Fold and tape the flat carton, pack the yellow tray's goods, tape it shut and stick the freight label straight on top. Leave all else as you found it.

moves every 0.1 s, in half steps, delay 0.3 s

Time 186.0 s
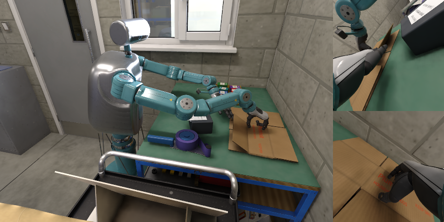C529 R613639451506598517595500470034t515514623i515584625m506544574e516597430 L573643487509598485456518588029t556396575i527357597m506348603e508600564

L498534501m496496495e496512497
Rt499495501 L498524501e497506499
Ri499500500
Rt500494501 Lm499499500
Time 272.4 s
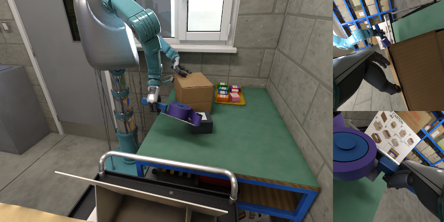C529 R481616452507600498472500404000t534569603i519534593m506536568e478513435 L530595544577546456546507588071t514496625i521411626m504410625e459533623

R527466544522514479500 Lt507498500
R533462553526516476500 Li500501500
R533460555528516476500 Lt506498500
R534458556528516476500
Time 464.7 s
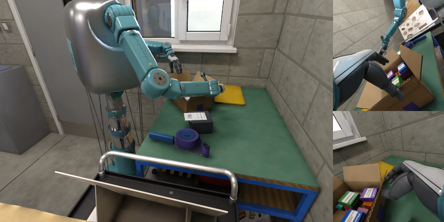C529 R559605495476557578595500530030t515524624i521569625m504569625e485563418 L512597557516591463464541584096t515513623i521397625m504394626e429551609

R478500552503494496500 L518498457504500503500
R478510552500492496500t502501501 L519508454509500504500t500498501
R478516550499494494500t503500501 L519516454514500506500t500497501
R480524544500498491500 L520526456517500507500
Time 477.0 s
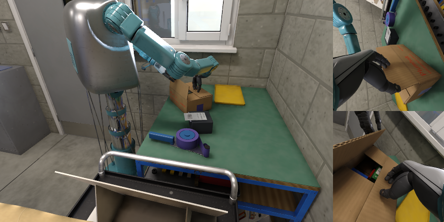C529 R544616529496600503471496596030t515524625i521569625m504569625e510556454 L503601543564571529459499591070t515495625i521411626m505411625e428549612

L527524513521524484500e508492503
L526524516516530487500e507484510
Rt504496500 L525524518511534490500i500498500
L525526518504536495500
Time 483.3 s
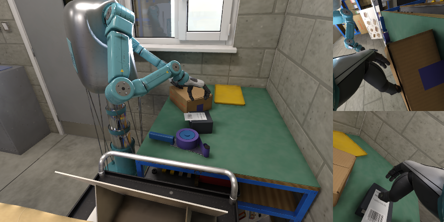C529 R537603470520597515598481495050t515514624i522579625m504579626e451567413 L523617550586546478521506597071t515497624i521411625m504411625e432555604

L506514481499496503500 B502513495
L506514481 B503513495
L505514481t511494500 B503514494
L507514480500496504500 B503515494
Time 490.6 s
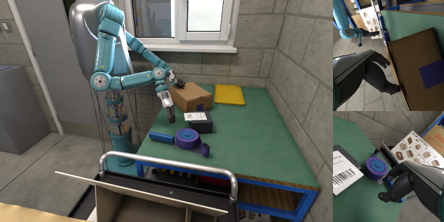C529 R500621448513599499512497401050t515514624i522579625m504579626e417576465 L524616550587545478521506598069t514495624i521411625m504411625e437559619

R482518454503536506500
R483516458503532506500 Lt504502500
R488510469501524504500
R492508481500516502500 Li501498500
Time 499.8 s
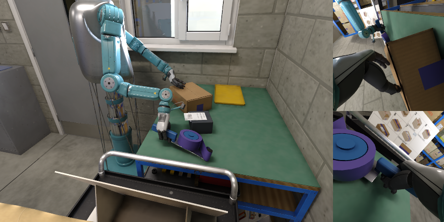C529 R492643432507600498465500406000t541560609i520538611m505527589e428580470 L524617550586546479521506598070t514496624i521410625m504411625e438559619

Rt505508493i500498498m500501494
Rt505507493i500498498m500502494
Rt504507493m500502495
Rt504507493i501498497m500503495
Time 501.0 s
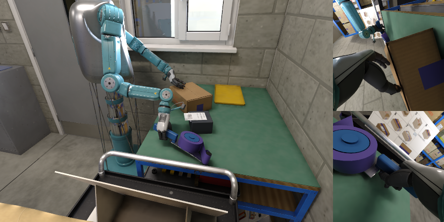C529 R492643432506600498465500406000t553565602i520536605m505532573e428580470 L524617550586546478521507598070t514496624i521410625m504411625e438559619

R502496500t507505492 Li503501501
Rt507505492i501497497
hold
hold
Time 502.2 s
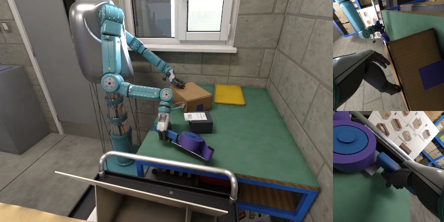C529 R492643432505600498464500407000t543573600i520537598m505537569e428580470 L524617550586546479521507598070t514496624i521410625m504411625e438559619

hold
R502484500e493496491
R502466500498498498500
R506446497496492499500
R508436497494488499500 Li503501500
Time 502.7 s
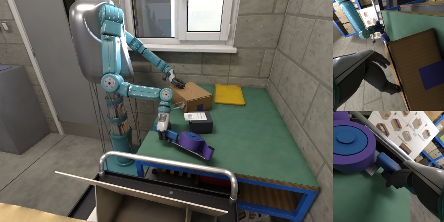C529 R492643432506600498464501407000t544573600i520537599m507537568e428580470 L524617550586546478521507598070t514496625i521411626m504411625e438559619

R505452495
R504480498 Lt509496500
R502498500498500498500
hold
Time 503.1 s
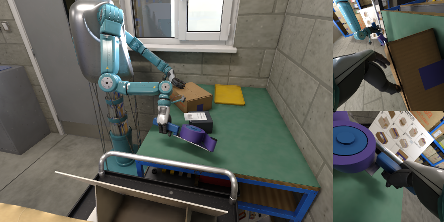C529 R493632431505600496470498405000t544573600i520537599m507537568e426578467 L524617550586546478521507598070t514496625i521411626m504411625e438559619

Li502501500
hold
R502498500499500496500
R505488495496492497500
R511470491490480497500
R515456488486470500500
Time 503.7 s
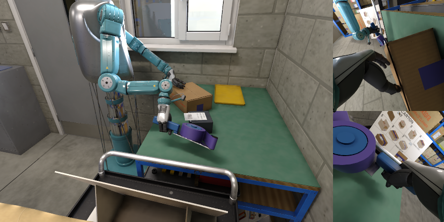C529 R493631431505600496470497405000t544573600i520537599m507537568e426578466 L524617550586546479521507598070t514496624i521410625m504411625e438559619

R517454488484466500500e481480462
R517456488484466500500e483476458 Li503502500
R517456488484466502500
R514456486486466502500
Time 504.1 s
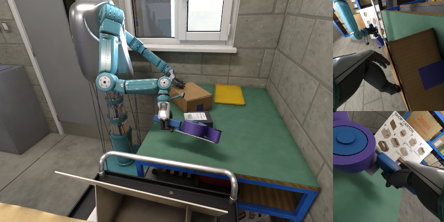C529 R495626429505599491483492402000t544573600i520537599m507537568e424576463 L524617550586546479521506598070t514496624i521410625m504411625e438559619

R516456486486466502500
R517456488484466500500
R517456490484466500500
R519454490486466500500
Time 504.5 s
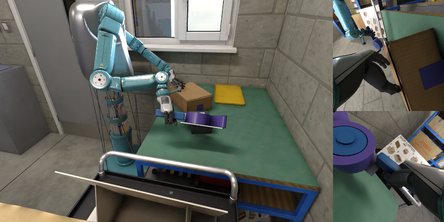C529 R498617426505598481508481402000t544573600i520537599m507537568e420571454 L524617550586546479521506598070t514496624i521410625m504411625e438559619

R523452491486466500500
R528448495486466500500m497503495e493460459
R534444498484466498500m496503494
R543440503483464496500m496503493 Li503502501
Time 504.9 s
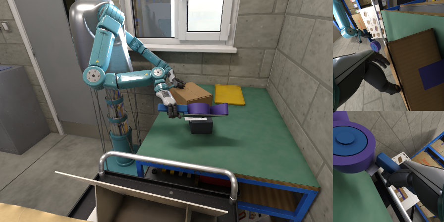C529 R501607423509595472532470410000t544573600i520537599m507537568e417565447 L524617550586546479521506598070t514496624i521410625m504411625e438559619

R549436508485464496500m497502493
R556434509485466494500m498502492
R558434513485466494500m501501491e522462465
R558434513487466494500
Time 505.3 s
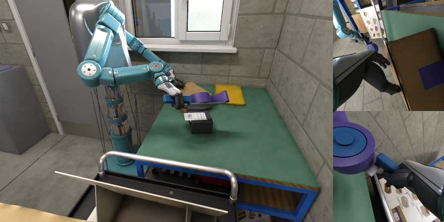C529 R508596422516591463554460426000t543572600i520537599m504538568e416557438 L524617550586546479521506598070t514496624i521411625m504411625e438559619

R560434515487466494500
R560436515487466492500 Lt510495500
R558438515485466492500
R556442515485466494500e521480487
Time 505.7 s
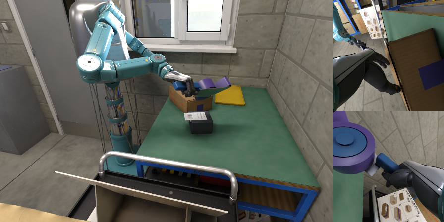C529 R521582424528586458570451447000t543572600i520537599m504537567e421549431 L524617550586546478521507598070t514496624i521411626m504411625e438559619

R554448515485466494500e519482490
R552456516485466494500e517482490
R548466514483468494500e515490494 Li503503500
R544472515483468494500e512498498
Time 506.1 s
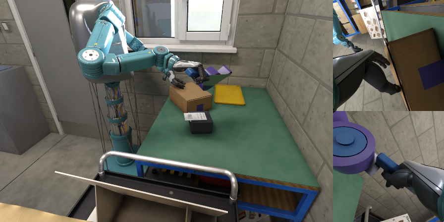C529 R533569427542580456578444472000t544573600i520537599m505537567e426543427 L524617550586546478521507598070t514496624i521410626m504411625e438559619

R538480515481468494500e510494497 L498514500
R536486516481470494500e513488494
R536490516481470494500e515484492
R536490516483470494500e517484494
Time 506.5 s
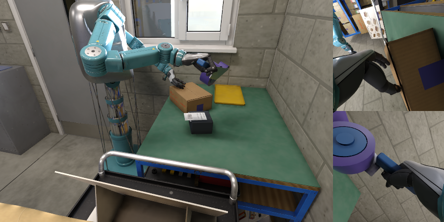C529 R544561431554572457580440500000t544573600i520537599m505537567e430541425 L524617550586546478521507598070t514496624i521410625m504411625e438559619

R534490516483470494500e519484494
R534492516481470494500e521484493
R534492514481470496500e526484495
R536492516481470496500e528486496
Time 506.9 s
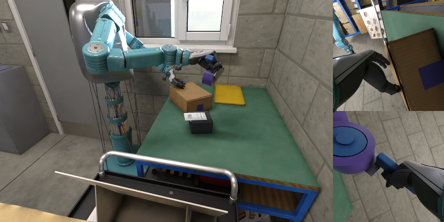C529 R552558434566563459574439527000t544573600i520537599m505537567e433537423 L524617550586546478521507598070t514496624i521410625m504411625e438559619

R536492516483470496500e530488498
R535498518481470496500e532494500 Li503504500
R535502520481470496500e533500504
R533512522481470494500e535512510 Lt510495501
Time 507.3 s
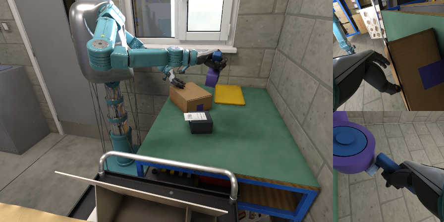C529 R560556437577554466564443552000t544573600i520537599m505537567e438534422 L524617550586546478521507598070t514496624i521410625m504411625e438559619

R530522528481468494500e536522516
R531532536481464490500e541536523 Lt510495501
R529542539483466492500e542538527 Li503504501
R525552541483470494500e542536529
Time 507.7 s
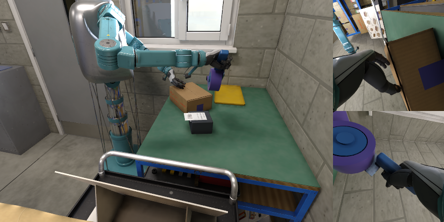C529 R566557442584548475549451572000t544573600i520537599m505537567e445535423 L524617550586546479521507598070t514496624i521410625m504411625e438559619

R524556543483470494500e544534533
R522560544483470494500e547532536
R521558542483470494500e551528538
R519550536487474496500
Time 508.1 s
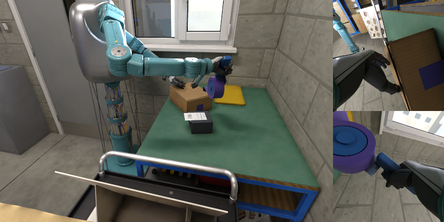C529 R573565450592539490526460588000t544573600i520537599m505537567e453543429 L524617550586546479521507598070t514496625i521411625m504411625e438559619

R513534527492482497500 Lt510495500
R508520517496490499500
hold
R502500500501498504500
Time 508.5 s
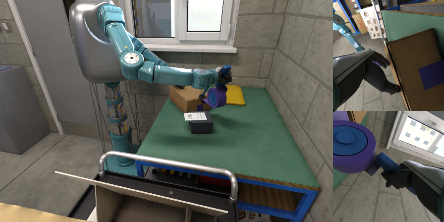C529 R577576459594533505505471596000t544573600i520537599m505537567e463550437 L524617550586546478521507598070t514496625i521411626m504411625e438559619

hold
R500500500501500506500
Li503504500
R502500500
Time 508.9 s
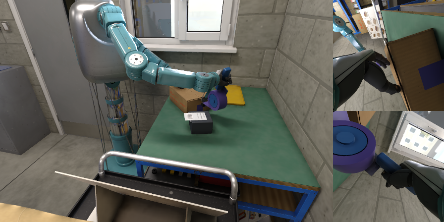C529 R578579462594532509500473596000t544573600i520537599m505537567e466551439 L524617550586546478521507598070t514496624i521411626m504411625e438559619

hold
hold
hold
hold
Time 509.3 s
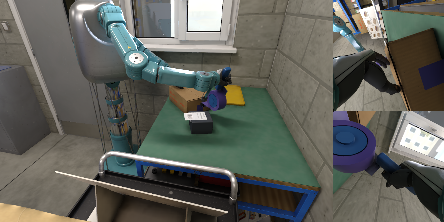C529 R578579462594533509500473596000t544573600i520537599m505537567e466550439 L524617550586546479521507598070t514496624i521411625m504411625e438559619

R500502500
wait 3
R500510512
R495518527501498504500
R490524535505496505500
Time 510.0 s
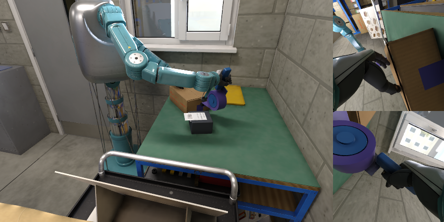C529 R578579462594533509500473596000t544573600i520537599m505537567e466550439 L524617550586546479521507598070t514496624i521411625m504411625e438559619

R488524536509498507500
R488520534515498508500
R491512527517500508500
R493508521517500508500
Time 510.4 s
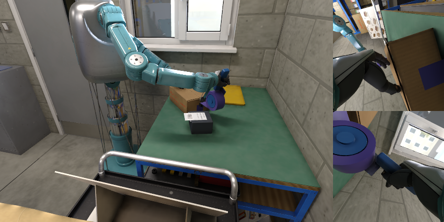C529 R576582466593534510499473596000t544573600i520537599m505537567e465552440 L524617550586546479521507598070t514496624i521411625m504411625e438559619

R492506519517500510500 Lt510494500
hold
R496502513m502504496
Rm503504496
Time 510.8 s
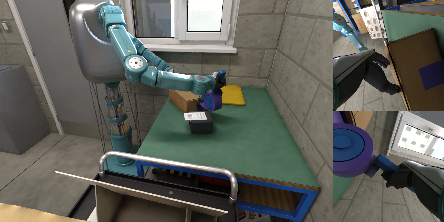C529 R575586471592536513500466594000t543570602i520536598m504537567e464555442 L524617550586546478521507598070t514496624i521411625m504411625e438559619

Rm504503495 Li502504501
Rm504503494
R496494513m503502492
R496488515511500507500m501501491
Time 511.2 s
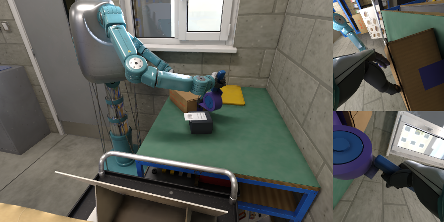C529 R574586472592536514500465594000t542569603i520536598m505538568e464555442 L524617550586546478521507598070t514496624i521411625m504411625e438559619

R494478517509500505500
R492472519509502505500 Li503503500
R492468519509502505500
R492468519509500507500 Lt510493500
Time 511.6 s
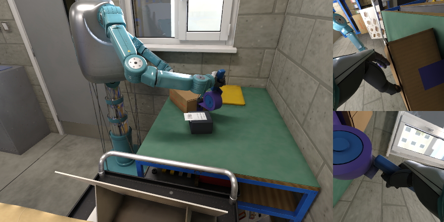C529 R574585473592536514499466594000t542569603i520536598m507538568e463555441 L524617550586546478521507597070t514496624i521411626m504411625e438559619

R491468521509500505500
R489470526507502505500 Lt510493501
R487472528502502504500
R488474530498502502500
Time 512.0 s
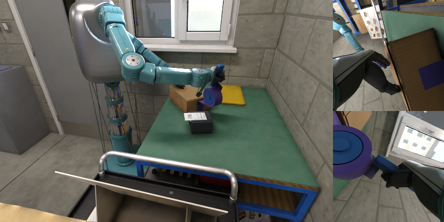C529 R573578475593535512498471596000t542569603i520536598m507538568e462552438 L524617550586546478521507598070t514496624i521411625m504411625e438559619

R486476530498502502500
R486476530498502502500
R488476530498502502500
R488478530496502502500 Lt510494500
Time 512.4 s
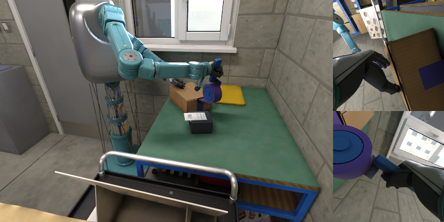C529 R571573479594532508498480598000t542569603i520536598m507538568e460547434 L524617550586546479521506598070t514495625i521411625m504411625e438559619

R488478530496502501500
R488480530496502501500
R486484530494502501500
R486488532494502501500 Li503504501
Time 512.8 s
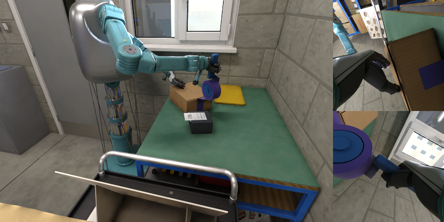C529 R569568484596529504499490600000t542570603i520536598m507538568e460541430 L524617550586546479521506598070t514495625i521411625m504411625e438559619

R486490534494500501500
R486490534494500499500
R486492534494502499500 Lt510495500
R486494532492502499500
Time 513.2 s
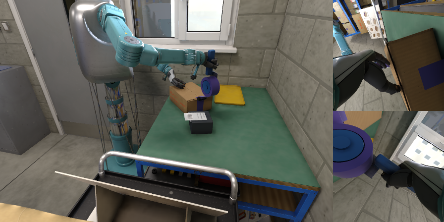C529 R567564489597525501499501600000t543570602i520536598m507538567e462533428 L524617550586546478521507598070t514495624i521411626m504411625e438559619

R486494532492502499500 Li503504500
R486494534494502499500
R486494532494502499500
R486496532494502499500
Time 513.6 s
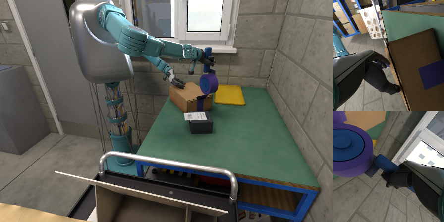C529 R564562495598521499498511599000t543571602i520536598m507538567e467524427 L524617550586546478521507598070t514495624i521411626m504411625e438559619

R486500534496502501500 Lt510494501
R486502536496500501500
R485502538498500500500
R483504540498502500500
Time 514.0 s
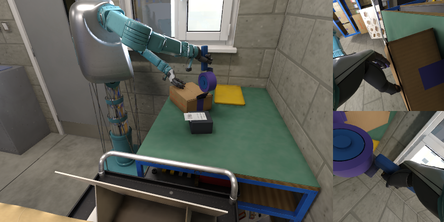C529 R561560501599517497500520598000t543571602i520536598m507538567e471520428 L524617550586546478521507598070t514495624i521411625m504411625e438559619

R482506547500502502500 Lt510494500
R478508553502502502500
R475508560504502503500
R474514564504502503500
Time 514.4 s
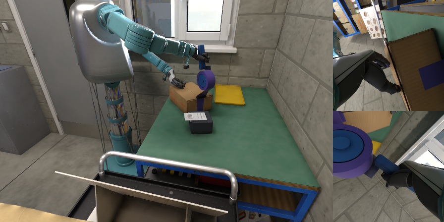C529 R558560507599513496500529596000t542570603i520536598m507538567e473523430 L524617550586546479521507598070t514495625i521411625m504411625e438559619

R476516564500502500500 Lt510495500
R476516564
R476516564500500498500
R475518560498500498500 Lt510495500
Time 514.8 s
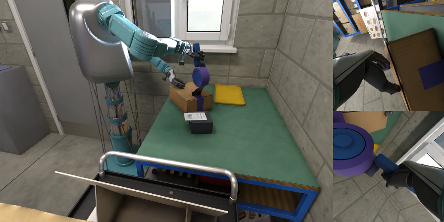C529 R553559519599512495501531595000t543571602i520536598m507538567e476530434 L524617550586546479521507598070t514495624i521410625m504411625e438559619

R480518549498500498500 Lt510496500
R485516538
R493516521502502500500
R497516508
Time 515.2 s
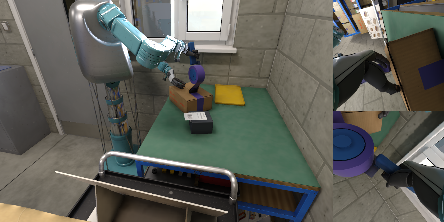C529 R548559531599511495501535594000t543571602i520536598m507538567e480540442 L524617550586546479521507598070t514495624i521410625m504411625e438559619

hold
Lt510495501
hold
Li502504500e503498496
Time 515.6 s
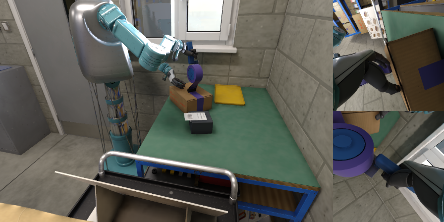C529 R547559535599510495501537593000t543571602i520536598m507538567e482544447 L524617550586546478521507598070t514495624i521411625m504411625e438559619

Le508492497
Lt510495500i502504500e512488498
Le512488498
Le512488498
Le514486496
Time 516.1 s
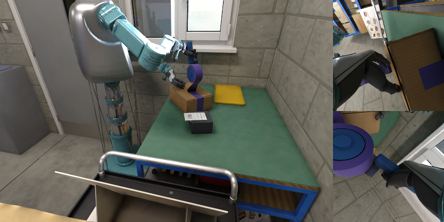C529 R547559535599510495501537593000t543571602i520536598m507538567e482544447 L524617550586546479521507598070t514495625i521411625m504411625e439558619

Le514486496
Lt510495500e513484494
Le515484494
Lt510496500e515482492
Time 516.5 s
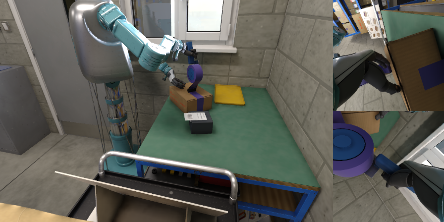C529 R546559535599510495501537593000t543571602i520536598m507538567e482544447 L524617550586546479521507598070t514495624i521411625m504411625e441555619

Le515482492
L498506500
L496494501500498502500
L487488494499494496500
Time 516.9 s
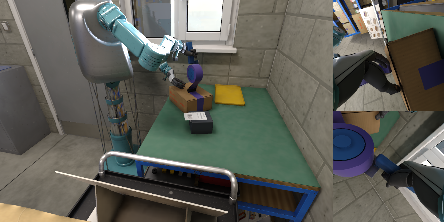C529 R546559535599510495501537593000t543571602i520536598m507538567e482544447 L524617550586546478521507598070t514495624i521411625m504411625e444551619

L476488487496488486500t506497500i500499500
L465492482495482476500t502499500i498497500
L464500482496478470500t495502500
L462506485498476470500t492504500i499498500
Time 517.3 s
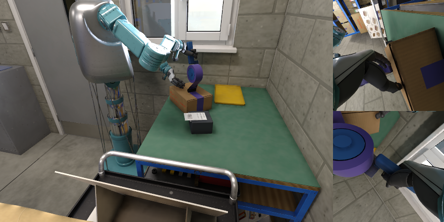C529 R547559535599510495501537593000t543571602i520536598m507538567e482544447 L523615550587545480519506598065t521493624i523414625m504411625e444551621

L462508483498476468500
L466514484498478470500i500499500
L472520485497482476500
R497516508 L483522490498488486500
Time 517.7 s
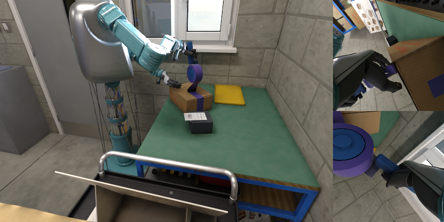C529 R547559535599510495501537593000t543571602i520536598m507538567e482544447 L516614547596528493506506600067t519493625i521412625m504411625e422572617

R493516521504500499500 L494524497499494494500
R485518538502500498500 L500518500e513496494
R477518553500500498500 Le510496503
R474520562498502498500
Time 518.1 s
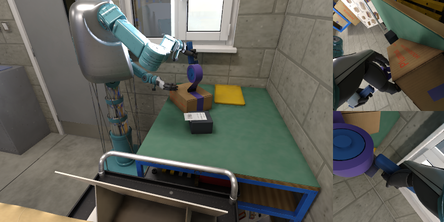C529 R546559536599510495501537593000t543571602i520536598m507538567e482544447 L509617544599511505494507600070t515495624i521411625m504411625e411579606

R472520566500502498500 Lt504500500
R472520566500502498500 Lt505500500i502500500
R472518566500500498500 Lt506501500
R472520566500500498500
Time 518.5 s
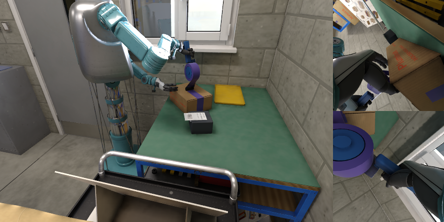C529 R542559545600508495502540592000t542571602i520536598m507538567e484551457 L509618544599509506494507600070t512495624i520411625m504411625e412578606

R472518566502500498500 Lt507501500
R472518564502500500500 L500512502t507500501i503499500
R472518564502500500500e494524565 Lt507500501
R472518566502502498500e492520567 Lt508500501
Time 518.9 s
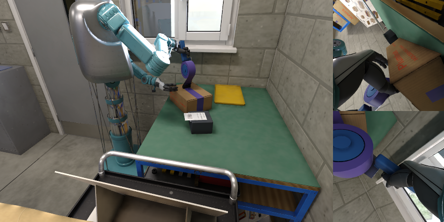C529 R537560559600506494503545589000t542571602i520536598m507538567e486558472 L509618544599510506494507600070t512496624i520411625m504411625e412578606

R472518566502502498500
R473516560500500498500 Lt508500500
R476516553498500498500 Lt509500500
R480514549496500497500
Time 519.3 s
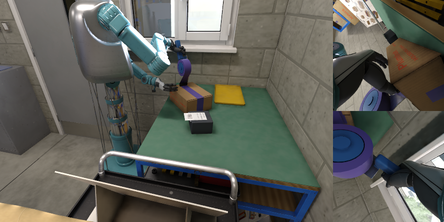C529 R531561572600503494504548587000t542570602i520536598m507538567e486562487 L509618544599509506494507600070t513496624i521411625m504411625e412578606

R481512545493500495500
R483512542491500493500 Lt509500500
R485506538489500493500t495514487m496504497 Lt510500500
R485512538485500494500
